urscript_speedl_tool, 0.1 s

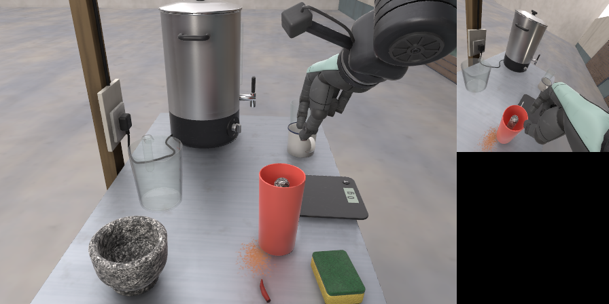R 116 223 492, -23 96 14, 2 -14 99, 6, tips 16 31 123, 16 61 124, 6 44 73, -10 40 65, -21 39 59. Camera 504, 0 48 88, 100 0 0

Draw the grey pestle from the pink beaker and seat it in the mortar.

speedl(in_tool([-0.021, 0.041, 0.065, -0.06, 0.02, -0.31]), a=5)
rq_move(234)
set_thumb([-0.017, -0.102, 0.032])
set_index([-0.015, 0.100, 0.032])
set_middle([0.003, 0.000, 0.023])
set_ring([0.000, -0.011, 0.022])
set_little([-0.001, -0.010, 0.022])
